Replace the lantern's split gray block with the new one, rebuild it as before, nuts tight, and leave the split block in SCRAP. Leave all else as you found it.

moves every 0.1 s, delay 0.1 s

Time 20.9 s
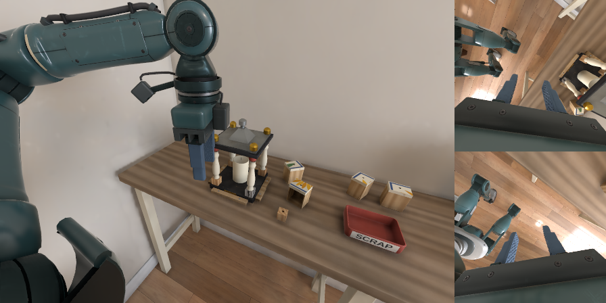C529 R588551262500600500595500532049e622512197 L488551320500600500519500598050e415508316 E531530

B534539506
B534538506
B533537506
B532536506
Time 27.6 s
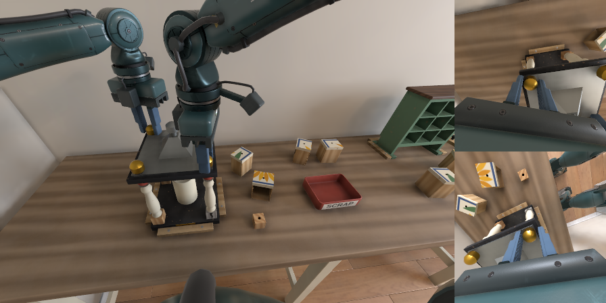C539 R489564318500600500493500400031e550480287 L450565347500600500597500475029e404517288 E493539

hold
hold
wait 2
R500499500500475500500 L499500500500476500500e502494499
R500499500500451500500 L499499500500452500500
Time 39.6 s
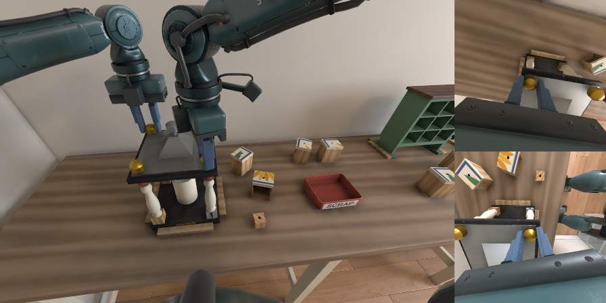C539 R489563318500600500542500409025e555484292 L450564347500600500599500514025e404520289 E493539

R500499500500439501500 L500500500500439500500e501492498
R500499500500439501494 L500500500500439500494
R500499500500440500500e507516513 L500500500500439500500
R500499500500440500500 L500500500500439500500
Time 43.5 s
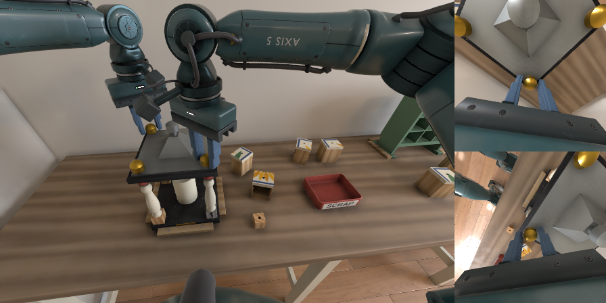C539 R489563318500600500428500569031e564512312 L450564347500600500413500450031e408507286 E493539

R500500499500560500500e500485493 L500500500500560500500e497508502
R500500500500560500500 L500500500500560501500
R500499500500561500500 L501500499499561501500e499507503
R500500500500561500500 L500500500499560500500
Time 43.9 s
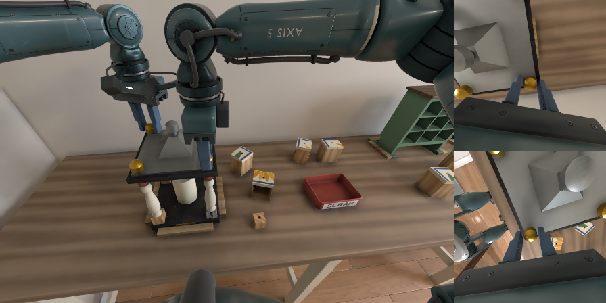C539 R489563318500600500497500600031e563506309 L450564347500600500403500526031e406511287 E493539

R500500500500561499500 L500500500500560500500e498506502
R500500500500560499500 L500500500500561500500
R500499500500560500500e496482489 L500500500500561500500
R500500499500561500500 L500501500500561500500
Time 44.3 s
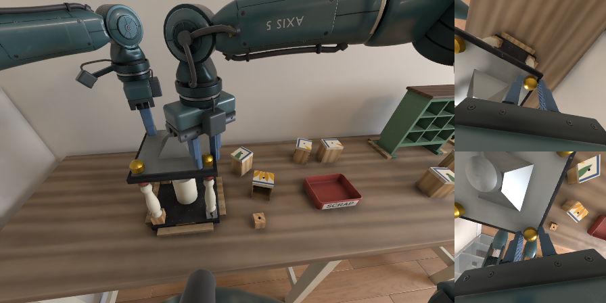C539 R489563318500600500583500555031e562500306 L450564347500600500470500595031e405514288 E493539

R500500499500561499500 L500500500500561500500e499505501
R500500500500560499500 L500500500500560500500
R500500500501560500500 L500499500500560500500
R500500500500560500500 L500500500500561500500e499505502
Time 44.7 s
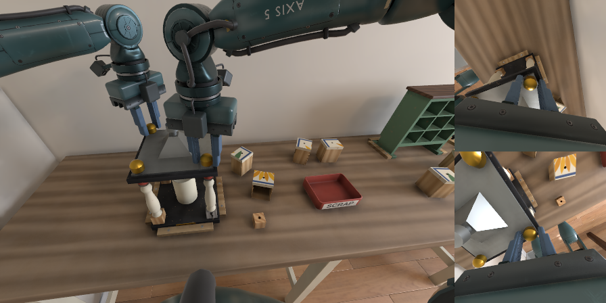C539 R489563318500600500595500469031e560493300 L450563347500600500556500583031e405517289 E493539

R500500500500560499500 L500500500500561500500
R500500500500552499489 L500500500501552500489
R500500500500511500500e497496495 L500501500500511500500e500500500
R500500500500466500500 L500500500500466500500
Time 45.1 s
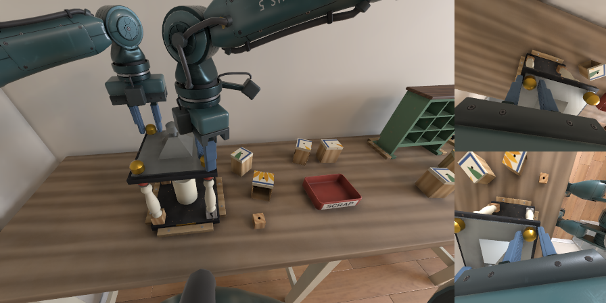C539 R489563318501600500547500412031e556486294 L450564347500600500598500520031e404520289 E493539

R500500499500443500500 L500500501500444500500
R500500499499439501500 L500500501500439500500e501494498
R500500499499439501494 L500500500500439500494
R500500500500439500500 L500500500500439500500e502491498
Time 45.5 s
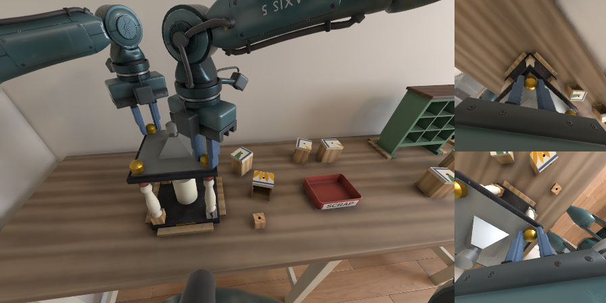C539 R489563318500600500588500452025e559491299 L450564347500600500571500571025e405518289 E493539

R500500500500439500500 L500500500500439500500
R500499500499439501500 L500500500500439500500
R500499500499440501500e505515509 L500500500500440500500e502492498
R500499500500440501500 L500500500500440500500
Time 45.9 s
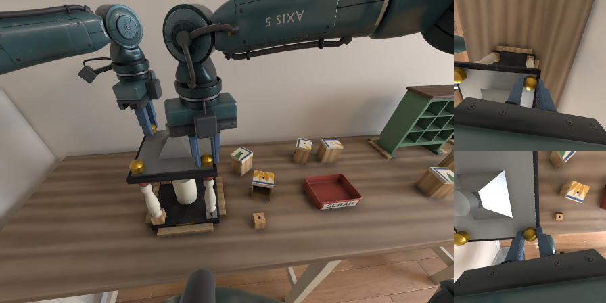C539 R489563318500600500592500539025e562499305 L450564347500600500488500599025e405515288 E493539

R500499500500439501500 L500500500500439500500
R500499500500440500500 L500500500500439500500e503491498
R500499500500440500500 L500500500500440500500
R500499500499439501500 L500500500500440500500
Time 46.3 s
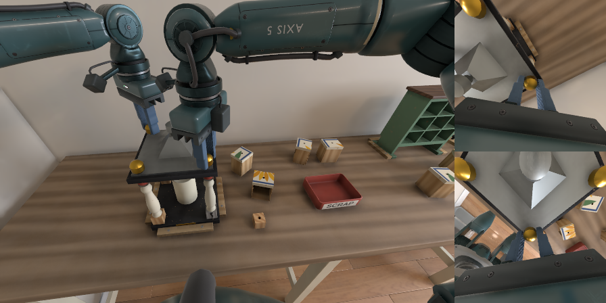C539 R489563318501600500527499596025e563505308 L450564347500600500415500553025e406512287 E493539

R500499500499439500500e501512505 L500500500500439500500e503491497
R500499500500440500500 L500500500500439500500
R500499500500440500500 L500500500500439500500e504490497
R500499500499439500500 L500500500500440500500
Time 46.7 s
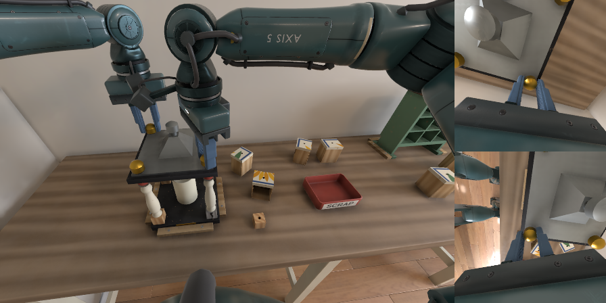C539 R489563318500600501442500581025e564511311 L450564347500600500406500467025e407508286 E493539

R500499500499439500500 L500500500501440500500e504490496
R500499499499440500500 L500500500501439500500
R500499499500440500500e499509503 L500500500500439500500e507489496
R500499499500439500500 L500500500500440500500
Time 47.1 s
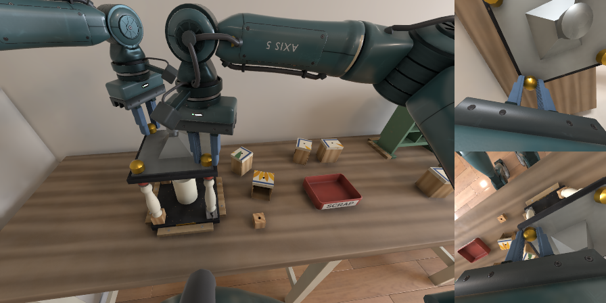C539 R489563318500600500400500506025e563517313 L450563347500600500467500406025e409504285 E493539

R500499499499439500500 L500500500501439500500
R500499500499443500500 L500500500501443500500e507489496
R500499500500464500500 L500500500500465500500
R500499500500487500500 L500500501500487500500
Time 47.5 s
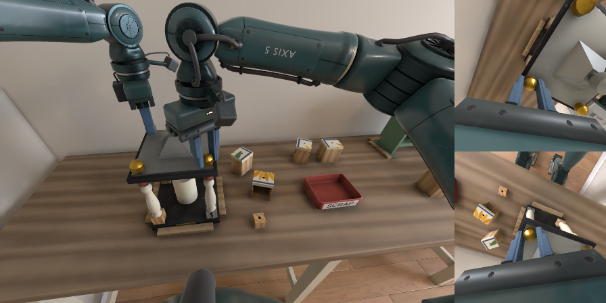C539 R489563318500600500432500427025e563521315 L450563347500600500551500414025e412500283 E493539

hold
hold
R500499500500525500510 L500500500500525500510
R500499500500550500506e502489497 L500500500500550500506e493508503
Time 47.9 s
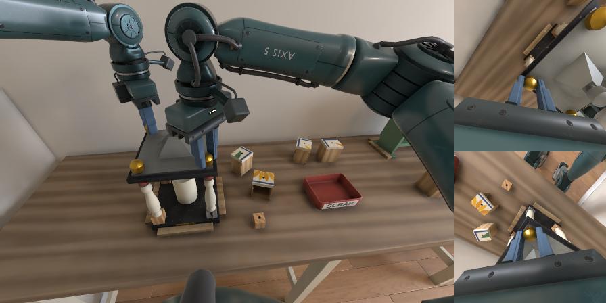C539 R488563318500600500441500419025e562522315 L450563347500600500561499421025e413499283 E493539

R500500500500560500500 L500500500500560500500
R501501499500560500500 L500500500500561500500e494510503
R500501499500560500500 L500501500500561500500
R500500500500560500500e501486495 L500500500500560500500
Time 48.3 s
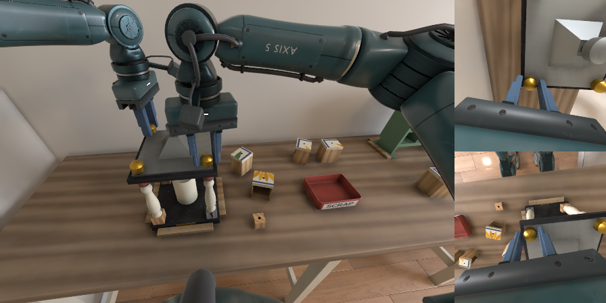C539 R489563318500600500401500487031e563518314 L450564347500600500485500401031e410503284 E493539

R500500500500561500500 L500500500500560500500
R500500500500561500500 L500500500500561500500e496508503
R500500500500560500500 L500500500500561501500
R500500500500560500500 L500500500500560501500e498507502
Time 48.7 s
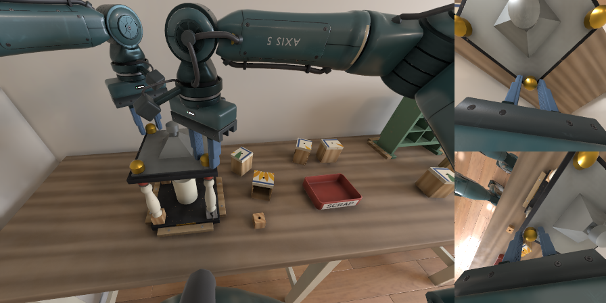C539 R489563318500600500428500569031e564512312 L450564347500600500413500450031e407508286 E493539

R500500500500561500500 L500500500500560500500
R500499500500561500500e499485493 L500500500500560500500
R500499499500560500500 L500500500500561500500
R500500500500560499500 L500500500499561500500e499506502
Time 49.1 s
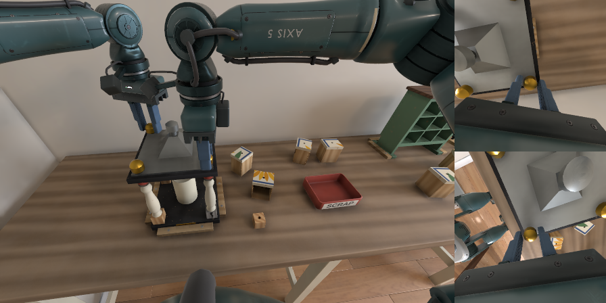C539 R489563318500600500509500600031e564507309 L450563347500600500407500536031e406511287 E493539

R500501500500560499500 L500500500500560501500
R500500500500560500500e497482490 L501500500500560501500
R500500500500561500500 L500500500500561500500
R500500500500560500500 L500500500500561500500e499506502
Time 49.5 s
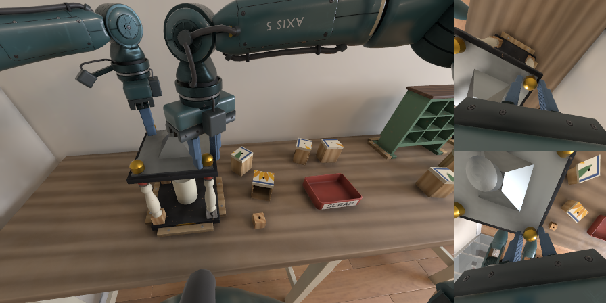C539 R489563318500600500583500555031e563500306 L450564347500600500470500595031e405515288 E493539

R500500500500560499500 L500501500500560500500
R500499499500560499500 L501500500500560500500e500505502
R500499500501561499500 L500500500500560500500
R500500500501560499500e491481484 L499500500500560501500
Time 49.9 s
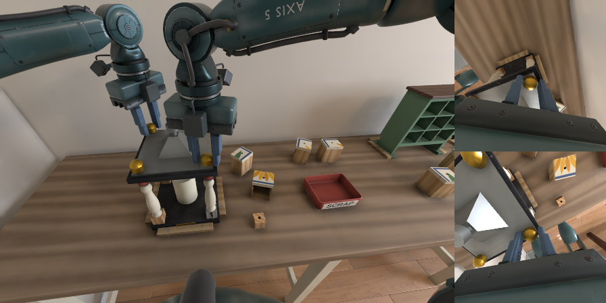C539 R489562318500600500595500469031e560493301 L450563347500600500556500583031e405517289 E493539

R500501500500560500500 L500500500500561501500e499503500
R500500499500552500489 L500499500500553500489
R500500500500511500500 L500500500500511500500
R500500500500466500500 L500501500500466500500
